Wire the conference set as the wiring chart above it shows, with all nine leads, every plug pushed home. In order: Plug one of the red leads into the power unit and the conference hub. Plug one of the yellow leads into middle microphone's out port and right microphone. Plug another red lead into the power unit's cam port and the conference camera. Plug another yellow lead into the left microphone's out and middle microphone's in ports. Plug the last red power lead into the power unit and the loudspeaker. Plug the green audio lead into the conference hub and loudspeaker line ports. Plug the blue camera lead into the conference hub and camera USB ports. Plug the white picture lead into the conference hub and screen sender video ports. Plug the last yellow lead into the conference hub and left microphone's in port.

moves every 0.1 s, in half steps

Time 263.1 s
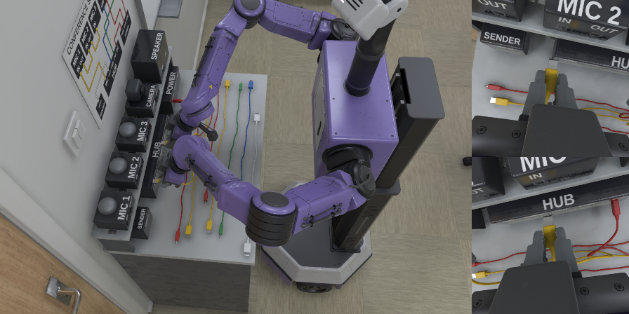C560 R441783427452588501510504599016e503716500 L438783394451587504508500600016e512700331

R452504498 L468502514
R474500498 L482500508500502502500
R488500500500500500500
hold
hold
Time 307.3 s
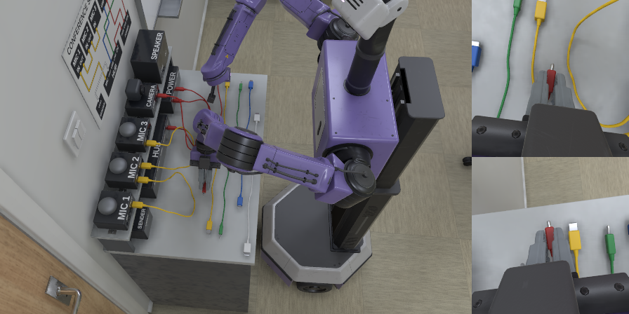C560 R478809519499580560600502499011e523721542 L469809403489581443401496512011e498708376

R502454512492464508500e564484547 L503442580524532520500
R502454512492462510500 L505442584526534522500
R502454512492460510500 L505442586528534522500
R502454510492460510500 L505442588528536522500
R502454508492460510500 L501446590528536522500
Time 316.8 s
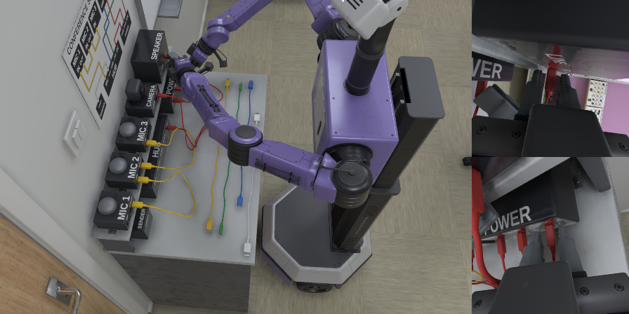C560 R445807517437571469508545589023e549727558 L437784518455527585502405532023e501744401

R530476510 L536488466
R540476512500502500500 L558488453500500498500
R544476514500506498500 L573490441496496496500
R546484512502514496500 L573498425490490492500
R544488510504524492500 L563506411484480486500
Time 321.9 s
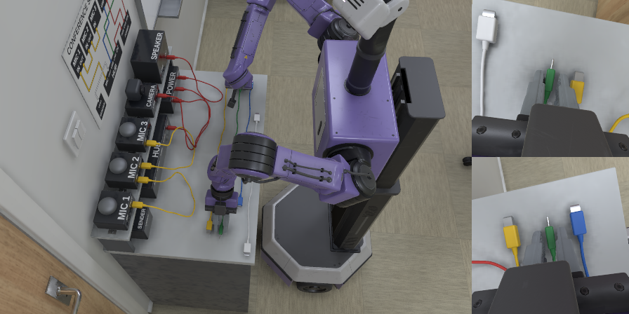C560 R499818513506587549599500488019e528722546 L482818369494587451401500511019e504696364

R500504502500500500481 L500504496500500500481
hold
hold
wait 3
R500494500 L500496500
R498484498 L500484502
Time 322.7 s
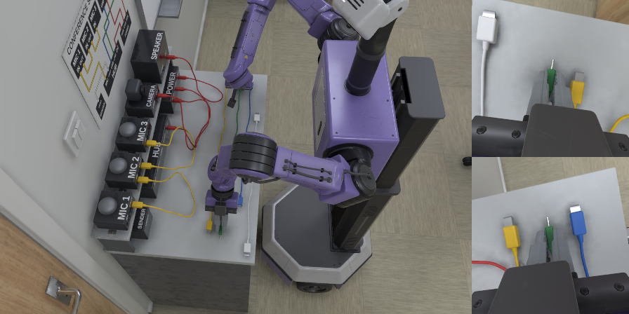C560 R499818513506587549599500488010e528722546 L482818369494587451401500511010e504695364

R496466494502496500500 L496466508498504500500
R492448492502492500500 L494446518500508500500
R484442492500482500500e514472502 L484436534500518500500
R474440494500472500500e516470502 L474430548500526500500
R464444494500462498500 L461432562500536500500
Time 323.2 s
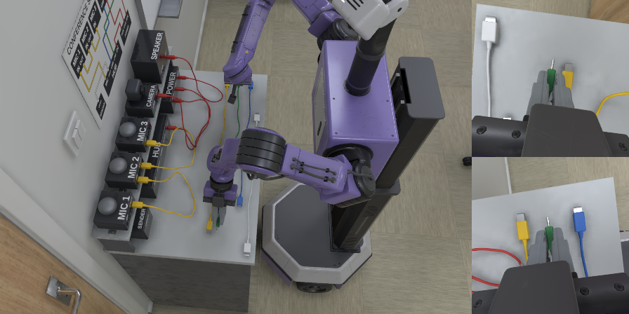C560 R497809512502587550600500496010e531718547 L480809373490587451402500519010e509689363

R456448496500456500500 L455432570498542500500
R454450494500454500500 L453434574500546500500
R456450494500452500500 L455436576500546500500
R456448494500452500500 L459444580500546500500
R456450494500452500500 L467456586500546500500e516486530
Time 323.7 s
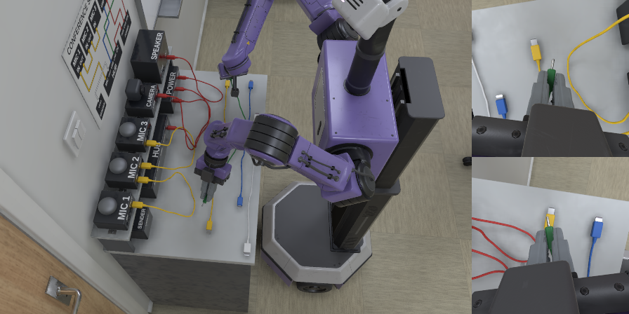C560 R488799510486587548596500528010e534711547 L471795388476587456412500547010e514683367

R454452492500452500500 L477476594500548500500e510494540
R452456490500452500500 L487490602500548500500
R448462483500452500500 L495502608500548500500
R444466479500452502500 L499506610500548500500
R442470475500452502500 L501510612502548500500
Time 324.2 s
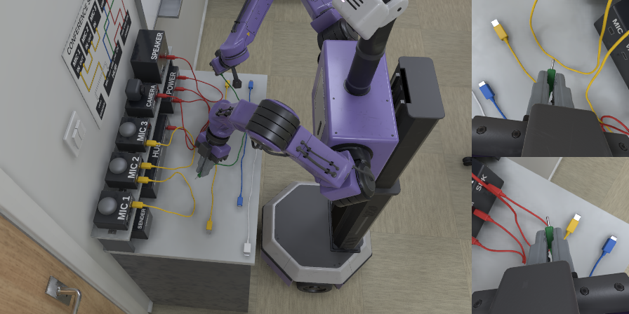C560 R478790508471587540581500558010e538708548 L468793408463586465432501573010e514684376

R440472475500452502500 L501510612502548500500
R442474475500452500500 L501510612502546500500
R442474473500450500500 L501510610500546500500e498518550
R442474473500450500500 L499510610502546500500e498520548
R442474473500450500500 L497512606502548500500
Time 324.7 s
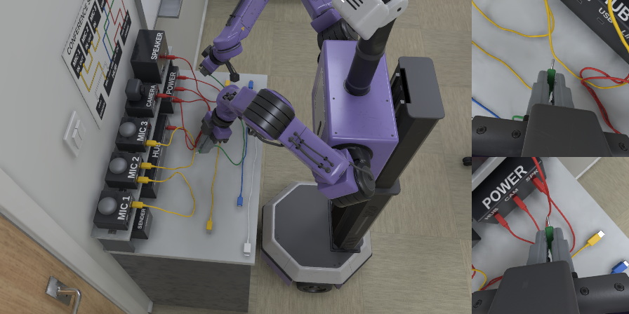C560 R466785503459587529557500582010e538707547 L468795430454587479459501591010e513688386

R442478475500452502500 L483514590502548500500
R442482479500452502500 L465518572500548500500
R444492485500452500500 L444522547500548500500
R444498491498452500500 L428528529500546500500
R444504497498458500500e494524508 L420532517502542500500
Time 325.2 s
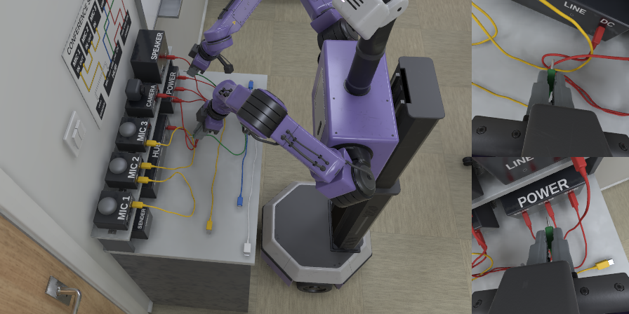C560 R455782499452587514527499596010e538708548 L461799445451587495491501600010e509694389

R444506499498464502500 L420538509502536500500
R446508501500474502500 L426540507502526502500
R448506503 L436542503
R458504504500492500500 L452536502
R468500502500498500500 L466526500500502500500
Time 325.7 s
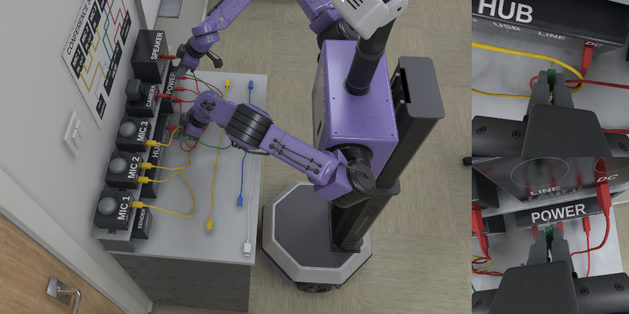C560 R444783499450587505509500600010e534711547 L447806447450587504508500600010e502704388

R482500502 L482514500
R492498500
hold
hold
hold
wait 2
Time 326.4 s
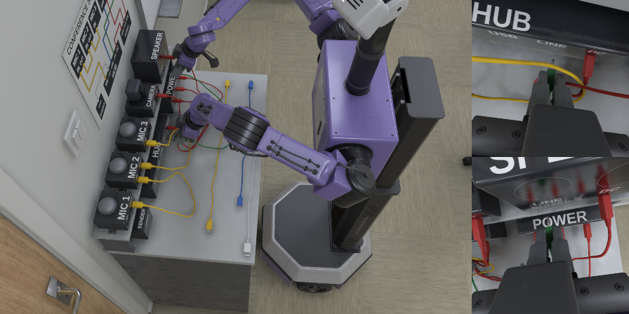C560 R442783499450587504509500600010e533711546 L444808447450587504509500600010e501706388

hold
L500500498
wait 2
R496500506 L494500494
R492500510 L490500490
R488500512500500498500 L484502490
R486500508 L484502494
R484500504 L484502498
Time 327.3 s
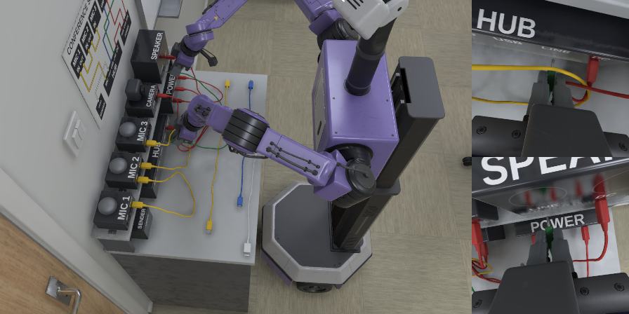C560 R440783501451587504509500600010e532711546 L443808445450587504509500600010e501706387

R484500502 L484500500
R480502500 L480500502
R478502500 L478502502
R472506502 L472506502
R468510504 L468510502
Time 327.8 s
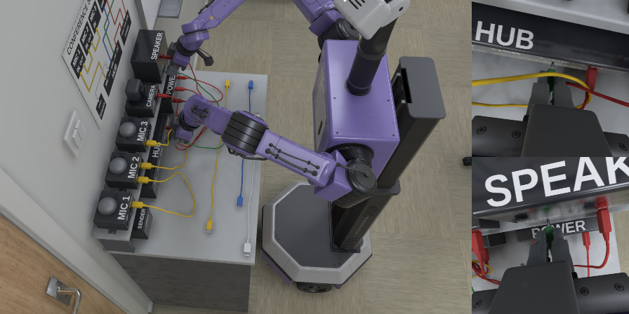C560 R437783501451587504509500600010e530711544 L440808446451587504509500600010e500709387

R466512504 L466512502
R470512504 L468514502
R470512504
R474510504 L474512502
R490506502 L490506500
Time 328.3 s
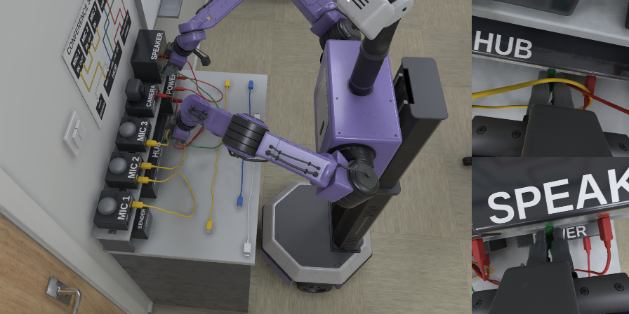C560 R435783501451587505509500600010e528712542 L437808446451587504509500600010e499711387

R500500502 L500502498
R504498500 L504500498
R508496500 L506498498
L506498498
hold
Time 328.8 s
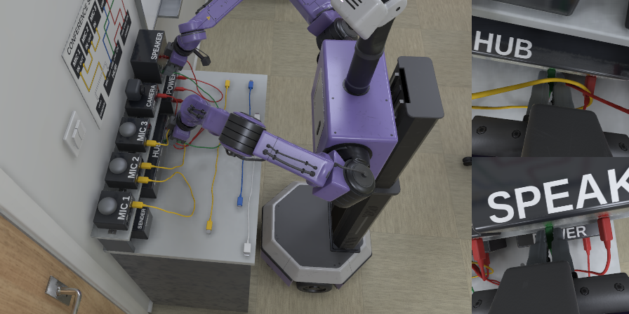C560 R435783501451587504509500600010e529711543 L437808446450587505509500600010e499709386

hold
R506496500500500500512 L506498498500500498512
hold
L504496500500500500500
hold
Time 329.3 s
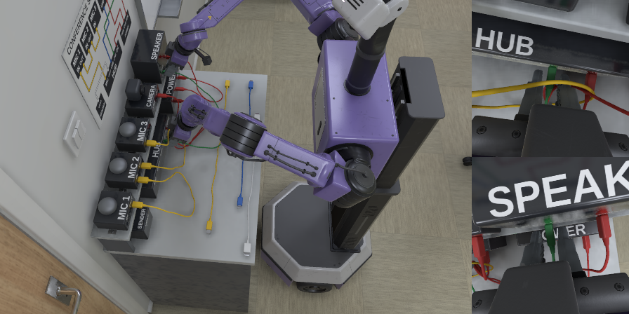C560 R436783501451587504509500600022e530711544 L438808446451587505509500600022e500709386

L498500500
R502498498 L502496498
R508490498 L508490498
R522480496 L522480496e512474500
R534470496 L534472496
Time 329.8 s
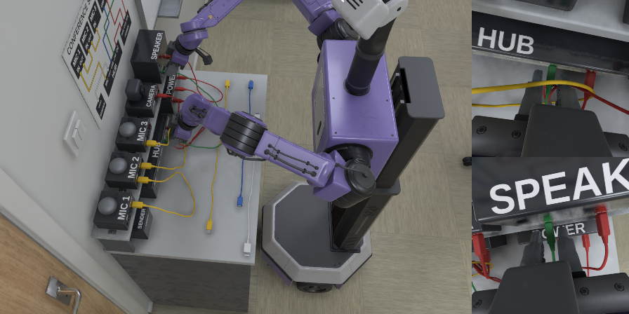C560 R437782501451587504509500600022e531711544 L439807446451587505509500600022e500707386

R550468496500504500500 L550470494500496500500
R562468497500508500500 L560470493500492500500
R570478497500520500500 L566474487500480500500
R574486499500530500500 L568478481500470500500
R574502503500540500500 L564486469500458498500
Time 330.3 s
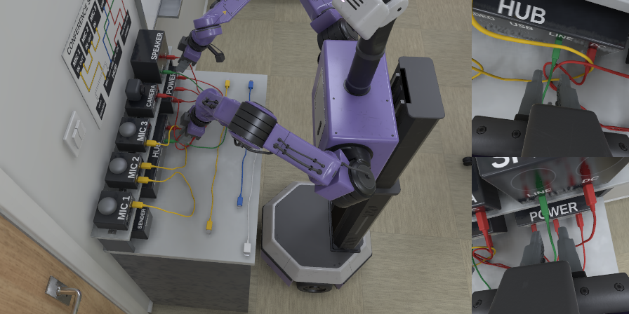C560 R449776501451587508517500599022e538708548 L451801444450587501501499600022e505698386

R572516509502548500500 L560494457498452498500
R572528511502552500500 L559500449498450498500
R572532513502552498503 L557502443498448500503
R572534513500552498500e498502500 L557504439500448500500
R572534515500552500500 L557504437500446500500
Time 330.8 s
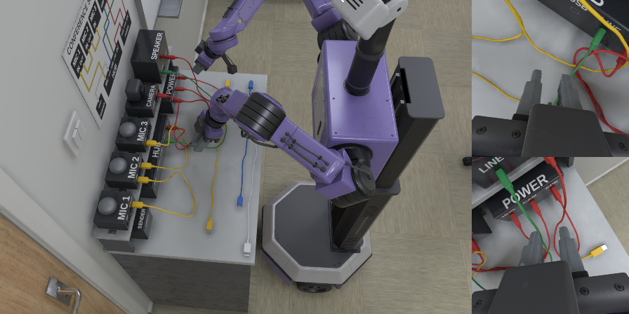C560 R463781503457587524549500587025e540706548 L462800434453587484468500595025e509693388

R574536513500554500500 L557504437500448500500e516482502
R574536513500552500500 L557502439498448500500
R574536513500552500500 L557502439498448500500
R576536513500552500500 L557502439498448500500
R576536513502552500500 L559502441500448500500
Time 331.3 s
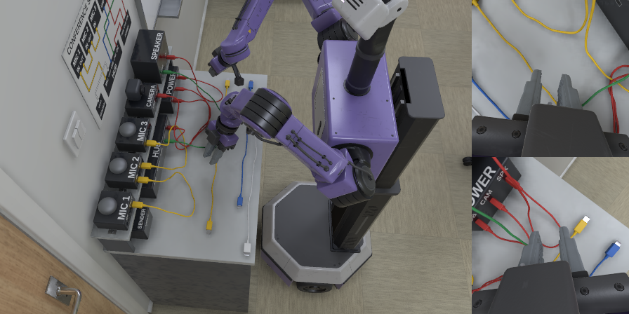C560 R478788506468587538577501564025e539707548 L474801422462587468436500577025e512690387

R576536511502552498500 L559504441500448500500
R574536511502552498500 L559504441500446500500
R574534509500552498500 L559504443498446498500
R576536509500552500500 L559502445498448498500
R576534507500552500500 L559502447498448498500e500492482
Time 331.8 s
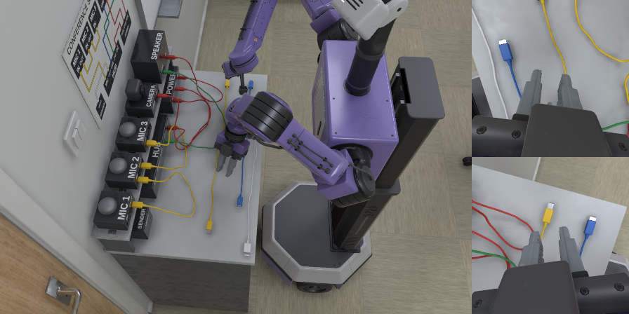C560 R493795508484587547595500532025e537709548 L486802410476587457413500548025e512688383

R574536505500552500500 L559504447498448500500
R570538505500552500500 L557510449500448500500
R560548505500548500500 L548524456500454500500
R546556506500540498500 L536536464500460500500
R528554506500528498500 L522542476498472500500
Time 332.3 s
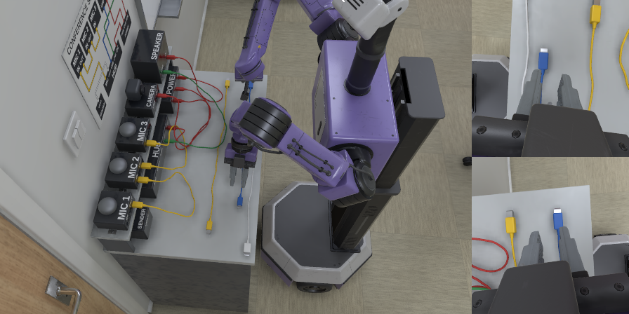C560 R506804509501587550600500498025e535714548 L496805400492587451401500517025e510689380

R514546506 L510540486
R506528504500506500500 L504526494500494500500
hold
hold
hold
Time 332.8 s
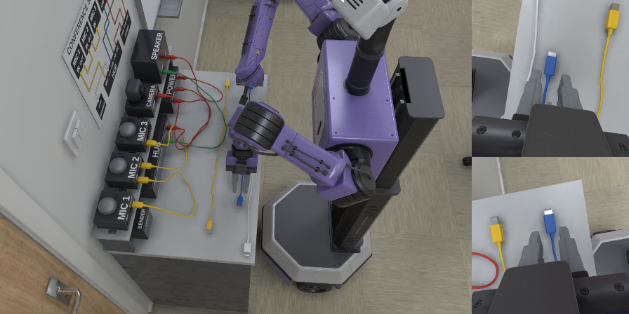C560 R508810510505587550600500491025e533718548 L498810399495586450400500509025e508692380

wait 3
L500500500
R498500500
Re502508504
hold
hold
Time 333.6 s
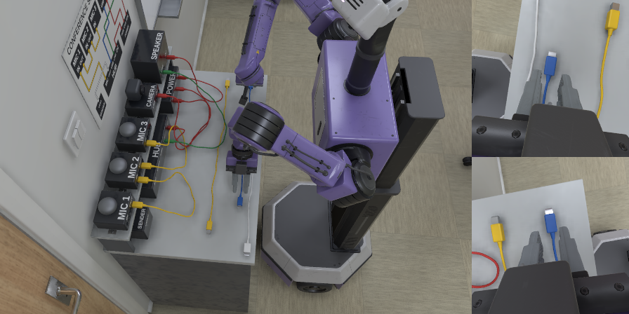C560 R508810510504587550600500491025e533718549 L498810399495587450400500510025e508692380

R500500500
hold
hold
R500504502 L500504498
R500510506 L500510496
R502518510500502500500 L500518490500498500500
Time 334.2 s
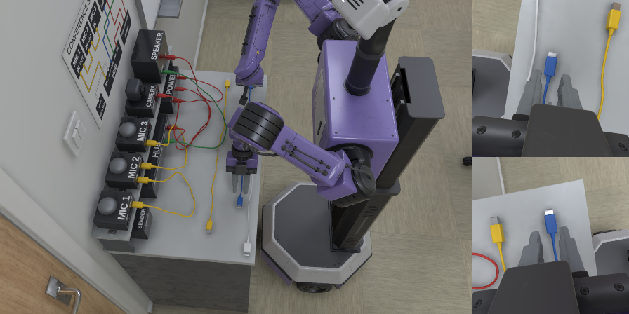C560 R508811510504587550600500491025e533719549 L498811398495587450400500510025e507692381

R502524516 L498524486
R502534520 L498534480
R504540524 L498538476
R504536520 L498536480
R502526514 L498526484
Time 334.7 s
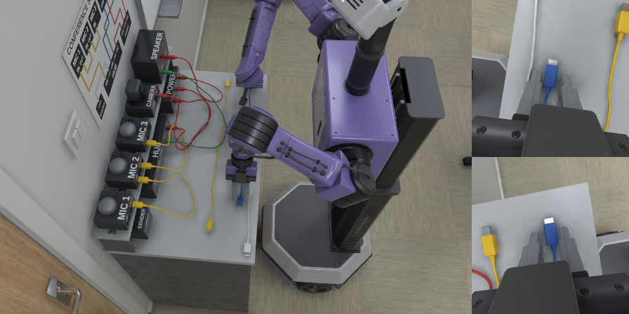C560 R508817514505587550600500490025e534722550 L497817394496586450400500509025e505696381

R502514508
L500506496
hold
hold
R500502502500500500475 L500504498500500500475
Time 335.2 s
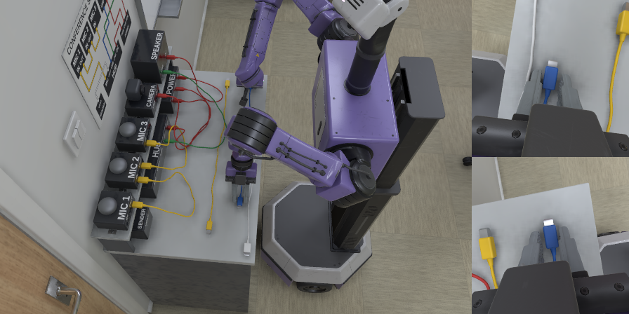C560 R508818515505587550600500490020e534722550 L497818394496587450400500509021e504697381

hold
hold
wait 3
R498494500 L498494500
R498484498 L498484502
R494464492500496500500 L496464506498504500500e518472496
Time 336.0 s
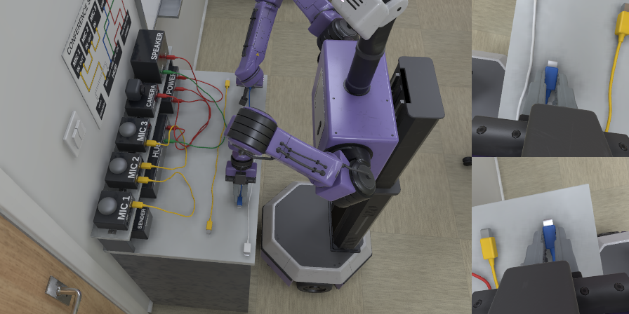C560 R508817515505587550600500491016e534722550 L497817394495587450400500509016e504697380

R488446484500492500500 L494448510500508500500e526462492
R476434480500482500500 L484438512500518500500
R464430476500470500500 L472436510500530498500
R450430472502460500500 L458436512500540498500
R442432465502452500500 L450438516500548498500
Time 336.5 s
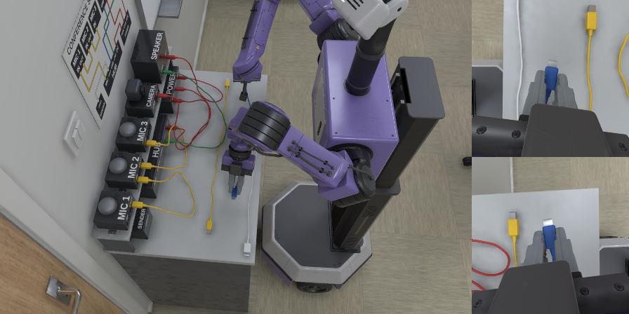C560 R502804510496587550600500508016e535715549 L492805396488587452403500526016e510688378

R438432461500450500500 L448440519500550500500
R436434459500448500500 L450442520500552500500
R434440455500448500500 L450446522500552500500
R432448451500448500500 L450456526500552500500
R431460443500448500500 L448476533500552500500e514488500
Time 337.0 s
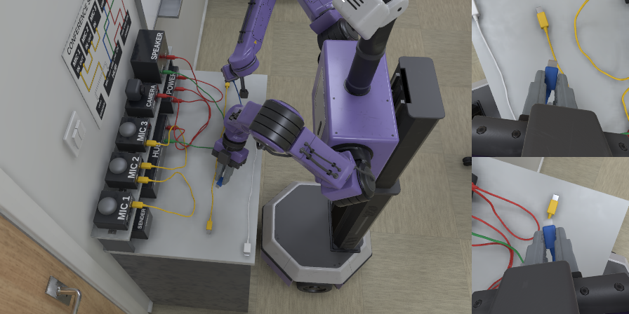C560 R491793503481587546592500539016e534707544 L483795400473587459417501555016e516682373

R427470435500448500500 L446496541500552500500
R427476429500448500500 L446514549500552500500
R425480427498448500500 L445526555500552500500
R427480423498448500500 L447532557502552500500
R427482423498446500500e468502472 L447532559502552500500
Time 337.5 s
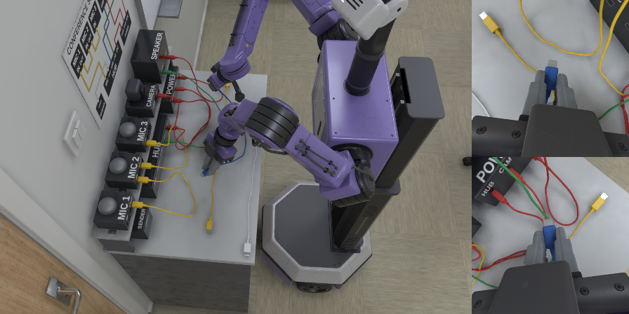C560 R474787487465587535570499572016e527703537 L471797411460587472445501583016e514684377

R427480423498446502500 L447532559502552500500
R427480425498446502500 L447532557502554500500
R429480425498448502500 L447532555502554500500
R429482427500448500500 L447532553502552500500
R427484427500448500500 L446528549502552500500
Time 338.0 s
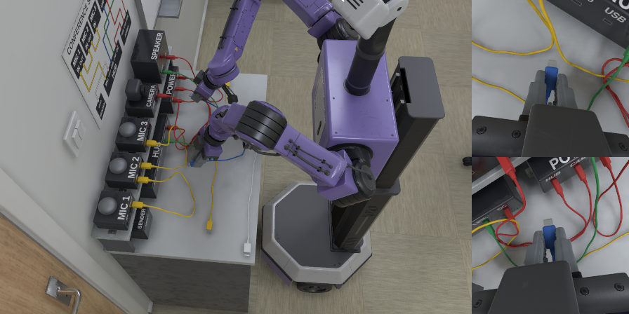C560 R460783472454587520539499592016e521703531 L460804422453588489478501598016e509690379

R423488431500448500500 L444524547502552500500
R421496445498452500500 L440520541502548500500
R416502459498460502500 L438516535500540500500
R418508475498472502500 L438514529500528500500
R424508483498484502500 L442512527
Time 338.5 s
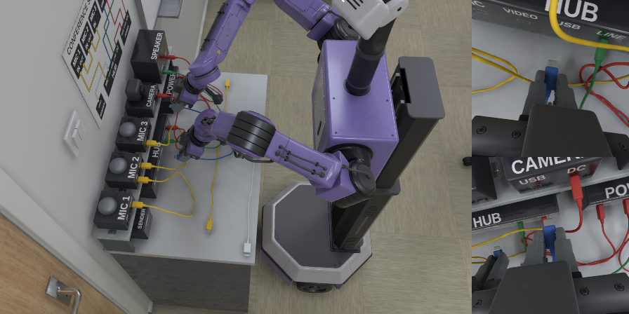C560 R444783462451587506511500599016e516707525 L448808430452588503507501600016e504697378

R440506489 L452508522
R458504492 L466504518
R476502496 L482502510
R490500498500500500500
hold
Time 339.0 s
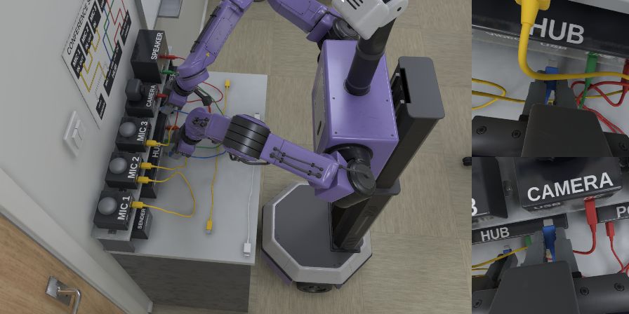C560 R437783461450587504509500600016e512709522 L443809433452588504508501600016e501702380

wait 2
R496500504 L494498496502502500500
R492500508 L490498494
R488500510500500498500 L486498494
R486500506 L486500496
R484500504 L484498500
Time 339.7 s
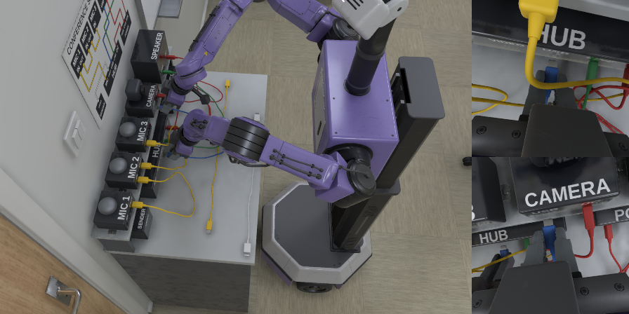C560 R435783462451587504509500600016e512709522 L441808432452588505509500600016e501702378

R486500502 L484498502
R486502502 L486500502
R486502500 L486504502
R482506502 L482506502
R474510502 L474510502
